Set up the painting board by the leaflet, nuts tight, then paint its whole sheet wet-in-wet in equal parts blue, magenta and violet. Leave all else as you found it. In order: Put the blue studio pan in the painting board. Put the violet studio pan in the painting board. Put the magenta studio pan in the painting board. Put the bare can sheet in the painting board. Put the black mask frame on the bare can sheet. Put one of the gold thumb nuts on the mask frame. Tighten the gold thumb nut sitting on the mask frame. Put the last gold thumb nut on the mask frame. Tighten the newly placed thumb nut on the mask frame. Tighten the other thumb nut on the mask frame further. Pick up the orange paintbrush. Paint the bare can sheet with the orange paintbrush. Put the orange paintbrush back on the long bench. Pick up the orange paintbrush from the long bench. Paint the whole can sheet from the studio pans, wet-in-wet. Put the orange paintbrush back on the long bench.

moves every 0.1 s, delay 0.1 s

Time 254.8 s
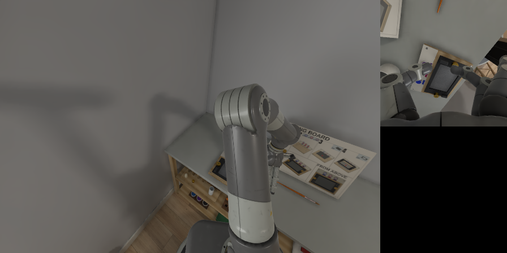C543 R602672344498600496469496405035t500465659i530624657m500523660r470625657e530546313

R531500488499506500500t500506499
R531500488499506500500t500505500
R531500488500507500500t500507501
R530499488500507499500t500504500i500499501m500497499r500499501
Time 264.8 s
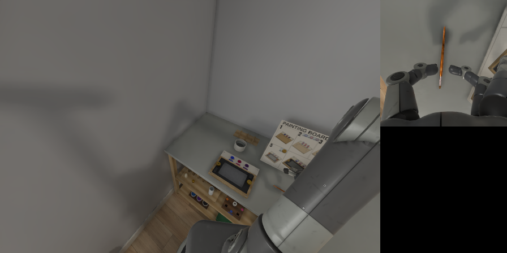C543 R639688323506600506561492579022t500476658i530625657m500521660r470623658e581542289

hold
R501509499502501500500
R502518498503503500500
R502520498
R500517499
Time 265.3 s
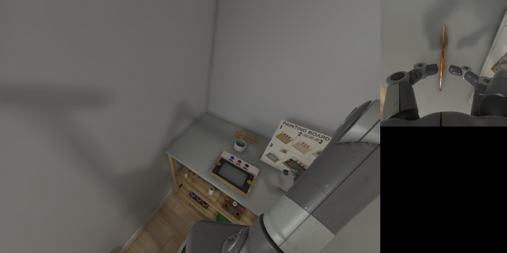C543 R639692322506600508562490578022t500476658i530625657m500521660r470623658e584543290

R499514500501500499500
R500512500
R500508500
R500506500
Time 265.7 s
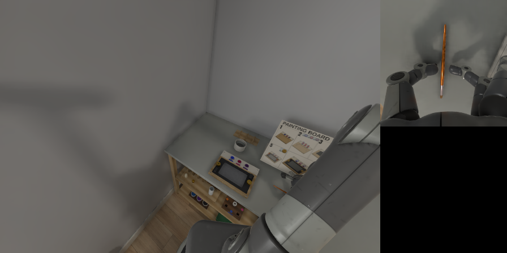C543 R639699322507599508563489577022t500476658i530625657m500521660r470623658e589547292

hold
R500501500
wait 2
Rt500504501m500496500
Rm500495500
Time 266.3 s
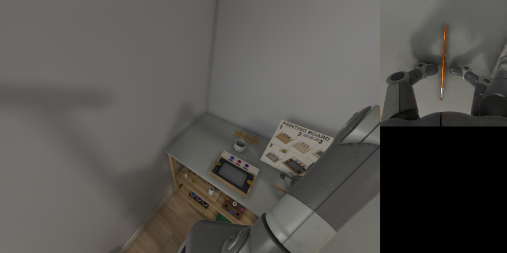C543 R639700322507599509563489577022t500476657i530625657m500521660r470623658e589548292

Rt500504501m500495500
Rt500504500m500495500
Rm500495500
Rt500503500m500495500
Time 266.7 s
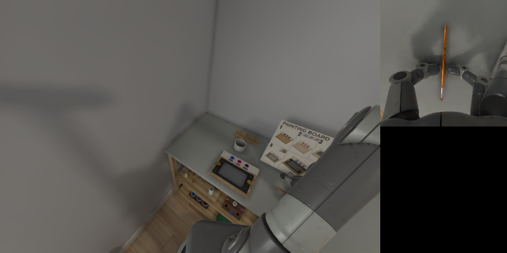C543 R639700322507599508563489577012t500481658i530625657m500516660r470623658e589548292

Rt500503500m500495500
Rt500504500m500495500
Rt500504500m500495500
Rt500504500
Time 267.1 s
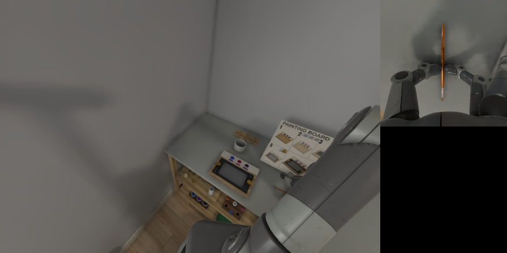C543 R639701322507599509563489577002t500484658i530625657m500510660r470623658e589548292

Rt500500499i500499501m500498498r500501499
Rt500501498i500493506m500495496r500497502
Rr500494505
Rt500503499i500492506m500495498r500493506
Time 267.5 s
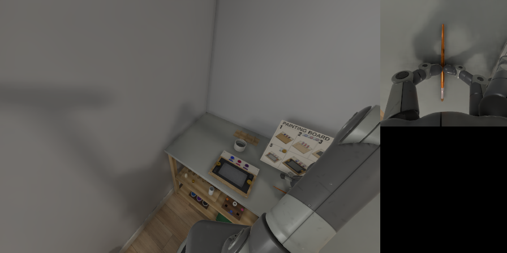C543 R639701322507599509563489577001t500485658i530623658m500509660r470622660e589548292

Ri500492506r500495504
Ri500492506r500497502
Ri500492505r500497502
R500500500i500492505
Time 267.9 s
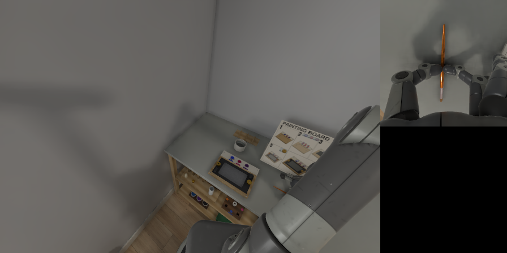C543 R639701322507599509563489577001t500485658i530613666m500509660r470613667e589548292

R500498500i500493504r500497502
R500495500i500492504r500497502
R500493500
R500492500
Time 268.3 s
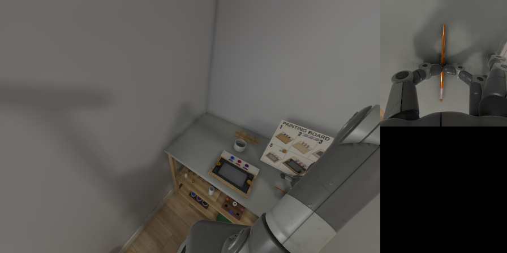C543 R639699322507599509563489577001t500485658i530604672m500509660r470610669e588547291

R500490500t500503498r500498501
R500487500
R500482500
R499481499r500497501
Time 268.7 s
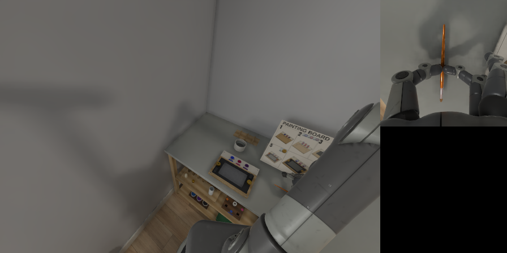C543 R639694322507599509563489577000t500485658i530600673m500509660r470607670e584543289

R500485500
R500491500r500496502
R500496500r500495502
R500499500
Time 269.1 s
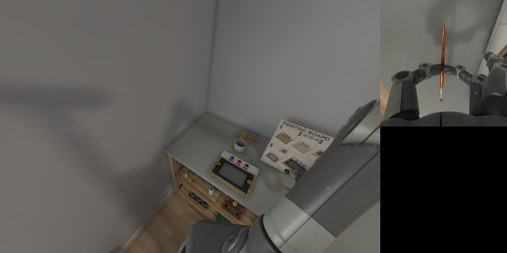C543 R639688322507599509563489577000t500485658i530600673m500509660r470604672e582541287

hold
hold
R500492500t500504498m500494497
R499482500t500505497i500498501m500492495r500499501
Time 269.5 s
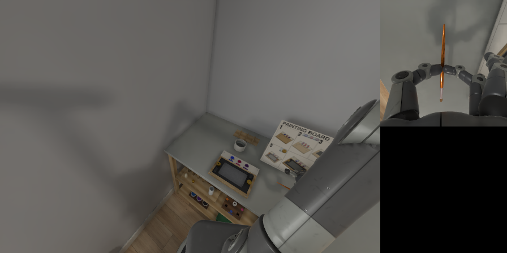C543 R639688322507599509563489577000t500485658i530600673m500509660r470599674e581541287

R498468501500500501500i500497502m500491495r500497502
R498458503t500506497i500496502
R496453507502500503500i500496502r500497502
R493452512503500504500
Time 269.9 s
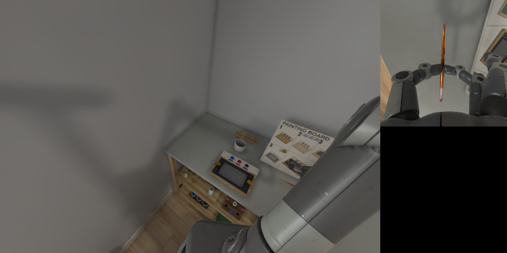C543 R639675323506599509563489577000t500485658i530598675m500509660r470597675e574536283

R490454518504499507500
R485458526505499510500
R481467534507500513500
R477475541510499515500
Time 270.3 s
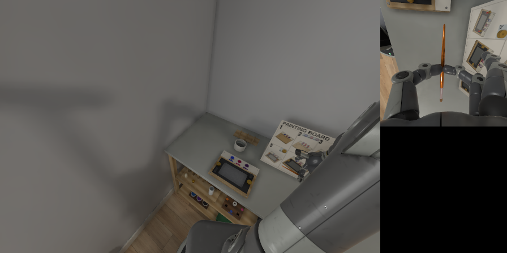C543 R633653333495598517564491577000t500485658i530595676m500509660r470596676e567532276

R473486546511499517500
R471495549512499518500
R470500551512499519500
R470501552513499519500
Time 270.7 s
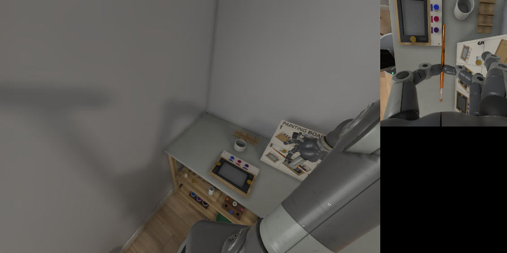C543 R622648350474592530564493576000t500485658i530595676m500509660r470596676e572534279

R470502551513498518500
R470502551513498518500
R470502551514499519500
R470502551514499519500
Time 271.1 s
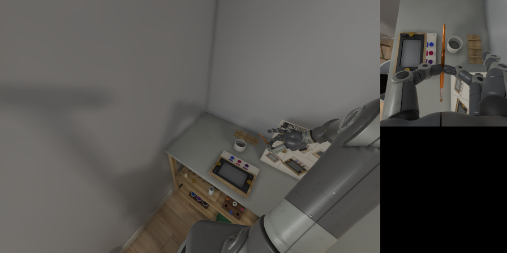C543 R609648373450575543563497577000t500485658i530595676m500509660r470596676e582542288

R470503551513499518500
R471504550513499517500
R473504546512499516500
R476504540511500515500
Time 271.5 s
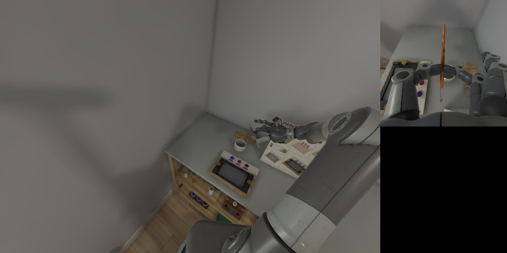C543 R595649395432550554562499579000t500485658i530595676m500509660r470596676e593554297

R480504533509500512500
R485505525507500509500
R491506515505500506500
R495507507
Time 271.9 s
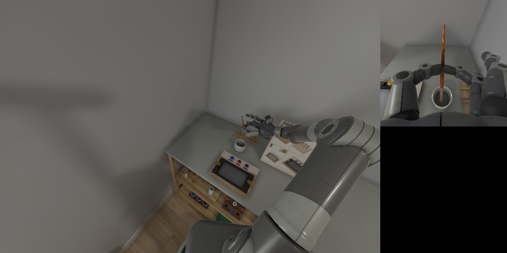C543 R587650410424530557560500580000t500485658i530595676m500509660r470596676e600566305

hold
R499501501
hold
hold
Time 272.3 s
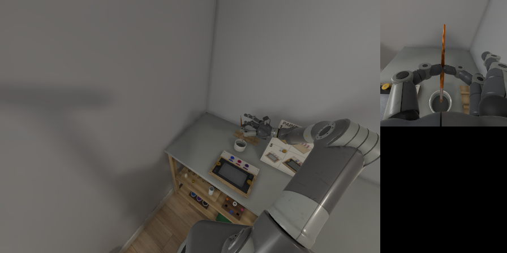C543 R585652412423527558560499580000t500485658i530595676m500509660r470596676e601569306

R500508499500501500500
R500518499
R500529499500501501500
R500534500
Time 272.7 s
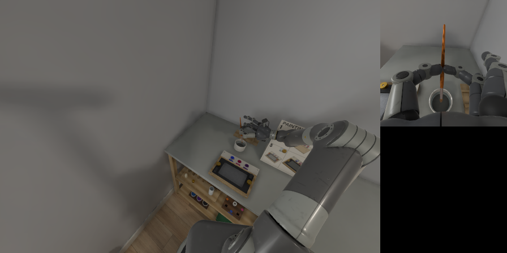C543 R585659412424527559561500579000t500485658i530595676m500509660r470596676e604573308

R500528500
R500518500
R499508501
R499502503
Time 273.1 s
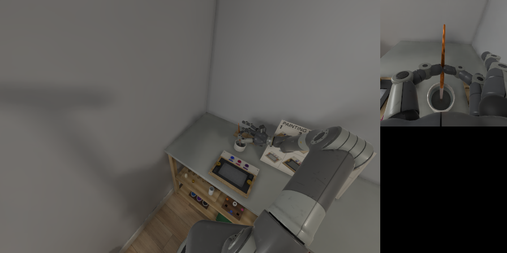C543 R585668412424526559561500579000t500485658i530595676m500509660r470596676e606579310

R498500502
R498500500
R500499498
R502498497
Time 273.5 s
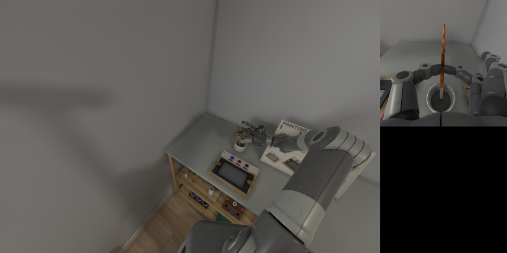C543 R585668413424527559561500579000t500485658i530595676m500509660r470596676e606579310

R502493498
R501485499
R499472500
R497464498
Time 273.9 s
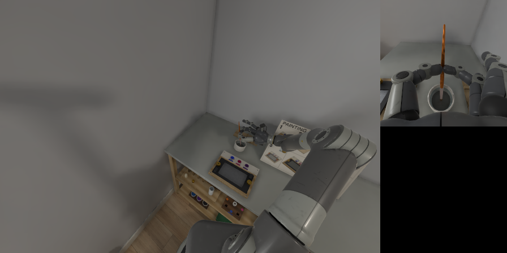C543 R585661412424527559562500579000t500485658i530595676m500509660r470596676e604574308

R488469486500497500500
R477482472500495500500
R470494464500494500500
R467502461500493500500
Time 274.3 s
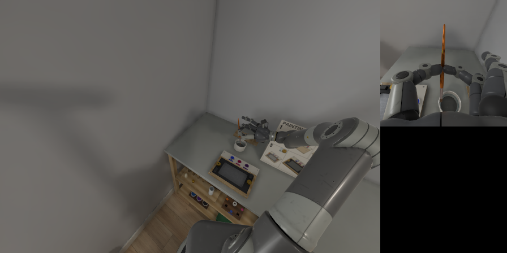C543 R578652404422527556558500581000t500485658i530595676m500509660r470596676e601565303

R470508464500493501500
R475512469500494501500
R482515478500496500500
R488517486500497500500
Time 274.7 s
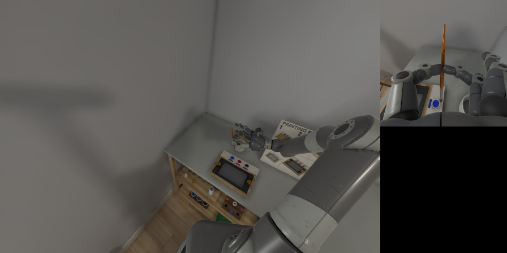C543 R565657389418527550552499586000t500485658i530595676m500509660r470596676e599560298

R494515493
R499510497
R500505499
hold
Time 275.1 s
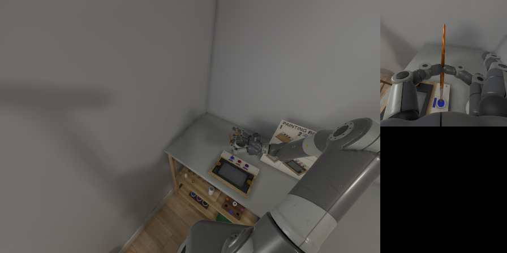C543 R564661387417526548550500586000t500485658i530595676m500509660r470596676e601562299

hold
hold
R500502500
R500504500
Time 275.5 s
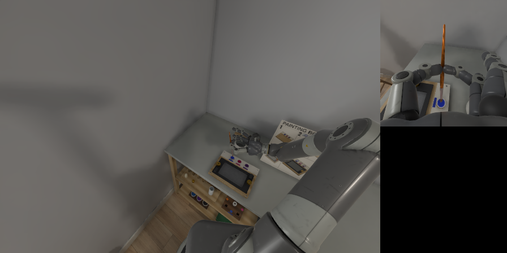C543 R564661387417527548550500587000t500485658i530595676m500509660r470596676e601562300

R500506500
R500506500
R500505500
R500504500
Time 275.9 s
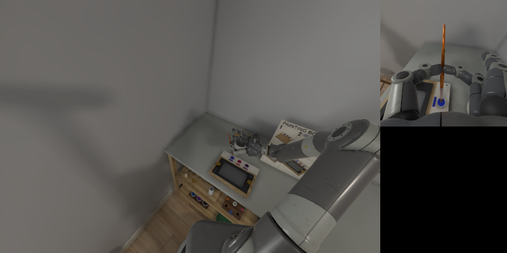C543 R564664387417526548550500587000t500485658i530595676m500509660r470596676e602564300

R500503500
hold
hold
R501500501
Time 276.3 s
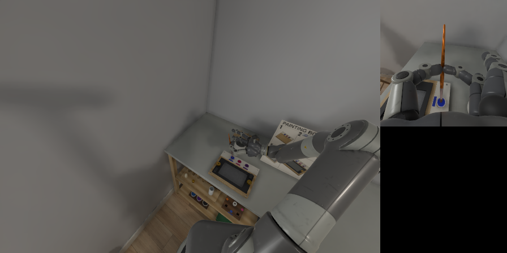C543 R564665387417527548550500587000t500485658i530595676m500509660r470596676e603565301

R502500502
R502500503
hold
R500500500
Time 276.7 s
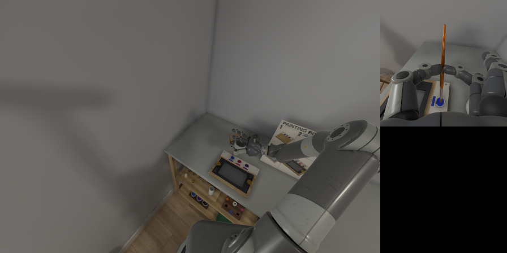C543 R564665388417527548550500587000t500485658i530595676m500509660r470596676e603565301

R499500498
R498500497
R498500497
R498500497
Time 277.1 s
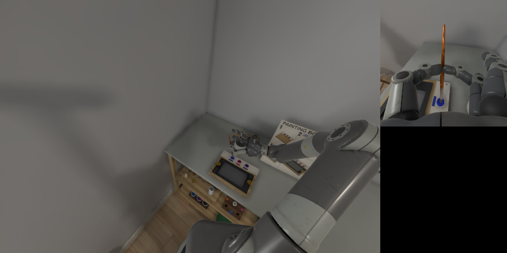C543 R564665387417527548550500587000t500485658i530595676m500509660r470596676e603565301

R498500496
hold
hold
R500501501
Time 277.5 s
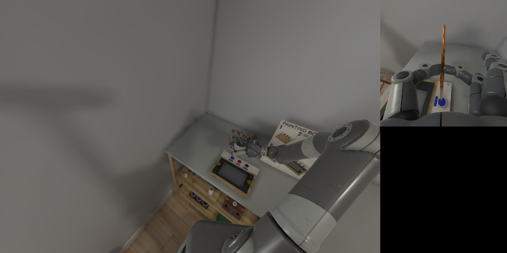C543 R563665386417527548550500587000t500485658i530595676m500509660r470596676e603564300

R501501502
R502500503
R502500504
R502500504
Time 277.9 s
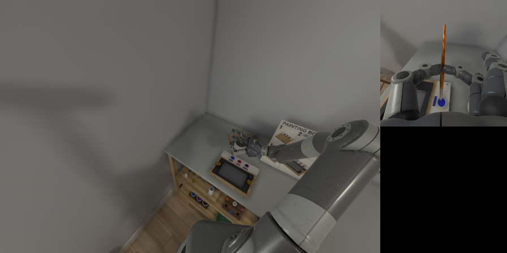C543 R564665387417527548550500587000t500485658i530595676m500509660r470596676e603565301

R502500503
hold
R500500500
R499500498
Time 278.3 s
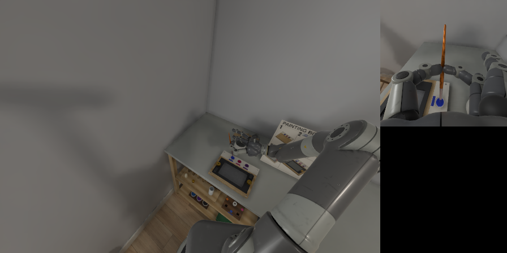C543 R564665388417527548550500587000t500485658i530595676m500509660r470596676e603565301

R498500497
R498500497
R498501497
R498501497
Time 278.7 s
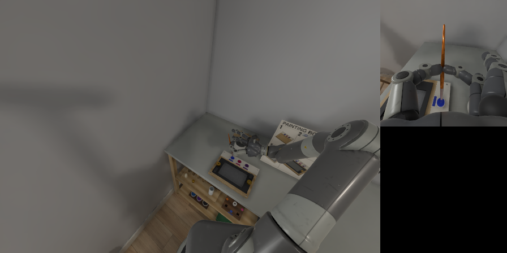C543 R563665386417527548550500587000t500485658i530595676m500509660r470596676e603565301

R499500497
hold
R500500500
R501501502
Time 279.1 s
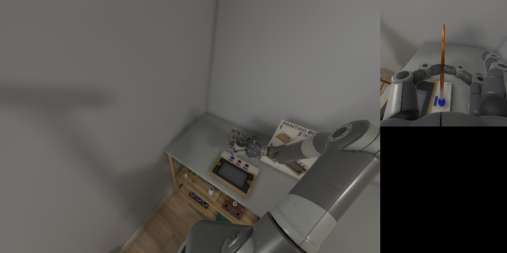C543 R563665386417527548550500587000t500485658i530595676m500509661r470596676e603564300

R501499503
R501493501
R499486496
R492488480
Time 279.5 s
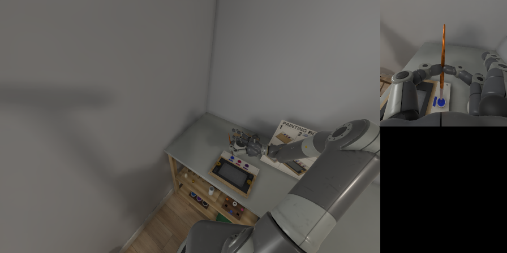C543 R563662386417527548550500587000t500485658i530595676m500509661r470596676e601562299

R486495467
R486502467
R489506475
R494508486
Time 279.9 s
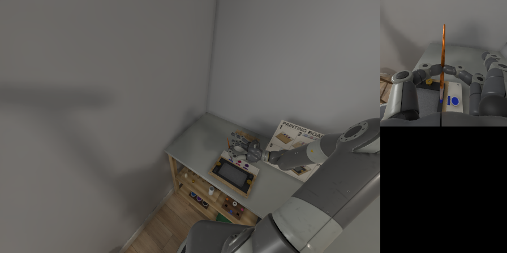C543 R558662374417527549551499586000t500485658i530595676m500509661r470596676e600558294

R498509495
R500506500
hold
hold
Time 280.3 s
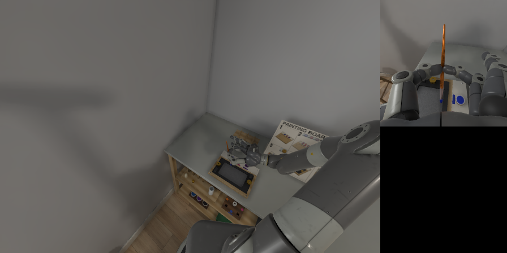C543 R557665371417526549550500586000t500485658i530595676m500509661r470596676e602559294

hold
R499504500
R497507500
R497506501
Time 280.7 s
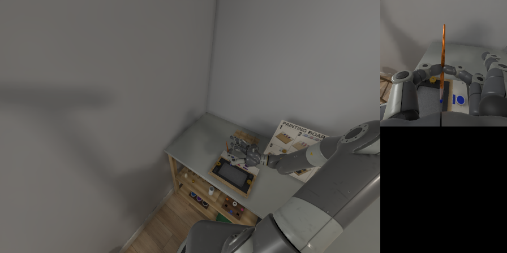C543 R557666372417527548550500587000t500485658i530595676m500509661r470596676e602559294

R495504499
R486502484
R475501468
R469500460
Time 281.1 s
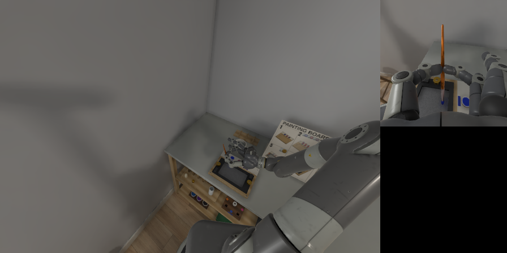C543 R552667367417527548550500587000t500485658i530595676m500509661r470596676e602560294

R469500461
R480501477
R494500496
R512500519
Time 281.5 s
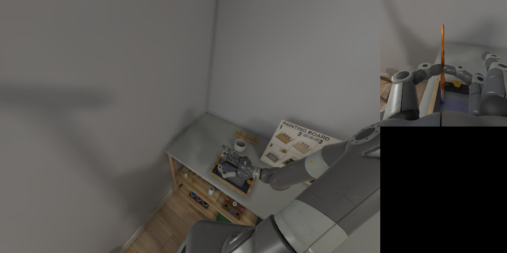C543 R542667355417527549551499586000t500485658i530595676m500509661r470596676e601555290

R526500536
R532500543
R530500540
R517500525500500500500
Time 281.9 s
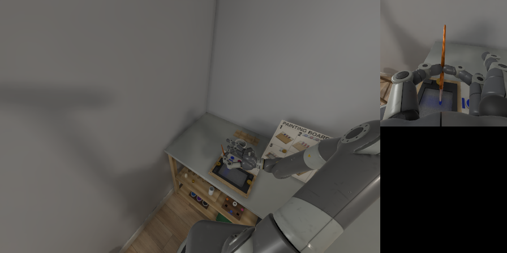C543 R552667369416527548550500587000t500485658i530595676m500509661r470596676e602559294

R501500507
R484500484
R473500466
R468500458
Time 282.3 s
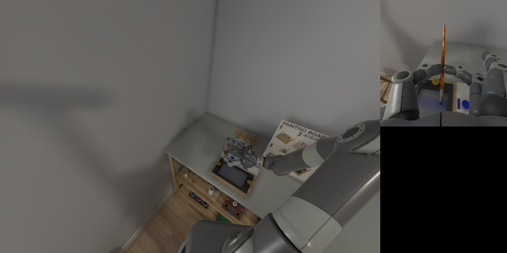C543 R551668368416527548550500587000t500485658i530595676m500509661r470596676e602560295

R470500460
R480500477
R493500497
R511500519
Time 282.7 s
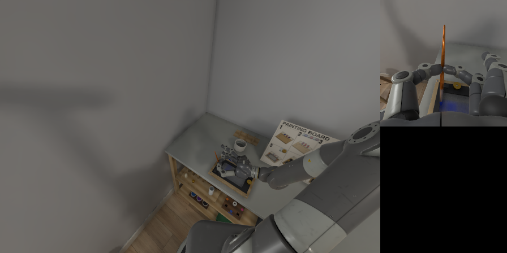C543 R540668356417527549550500586001t500485658i530595676m500509661r470596676e600555291

R526500535
R532500542
R529500541
R513500529
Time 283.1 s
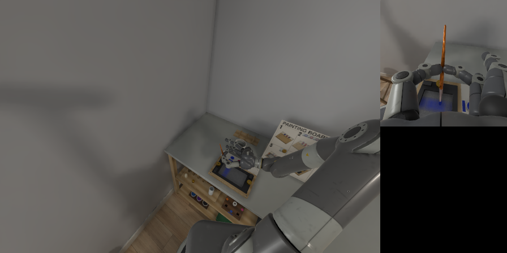C543 R551667370416527548549500587000t500485658i530595676m500509661r470596676e601559295

R494500513
R478500488
R470500467
R468500457
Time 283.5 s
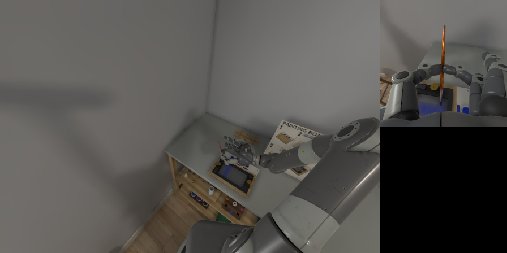C543 R547668371416527548549500587001t500485658i530595676m500509661r470596676e601560297

R470500460
R480500477
R494500497
R512500519
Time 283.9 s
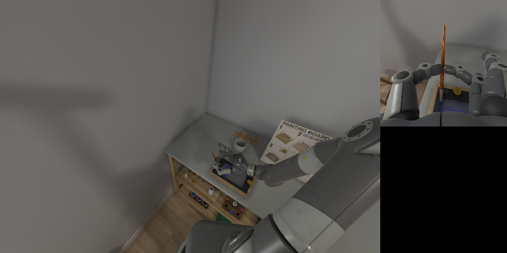C543 R536668359417527549550500586001t500485658i530595676m500509661r470596676e599556293

R525500535
R532500542
R530500541
R517500526
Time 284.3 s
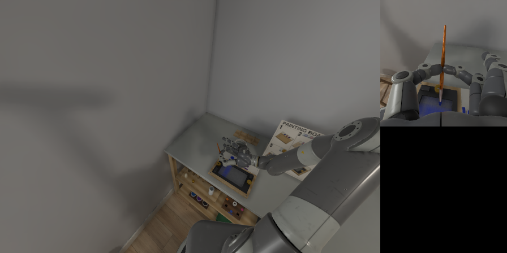C543 R547668373416527548549500587000t500485658i530595676m500509661r470596676e600559297

R501500507
R484500483
R473500465
R468500458
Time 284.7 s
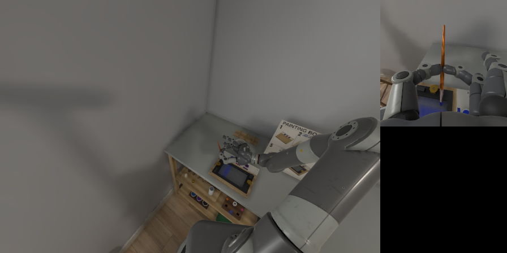C543 R545668373416527548550500587001t500485658i530595676m500509661r470596676e600561298

R469500461
R480500477
R494500497
R512500519
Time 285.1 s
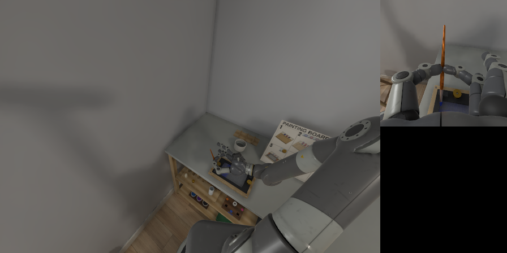C543 R535668360417527549550500586001t500485658i530595676m500509661r470596676e599556294

R525500535
R531500542
R531499540
R521495523
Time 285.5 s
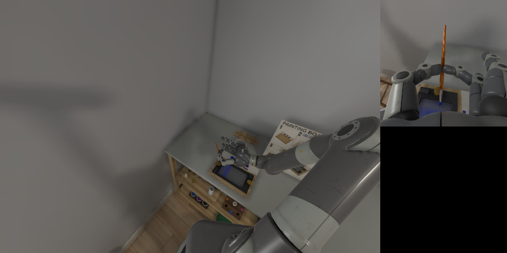C543 R547668377416527547549500587001t500485658i530595676m500509661r470596676e600561299

R509490502
R497487480
R491489468
R491493472
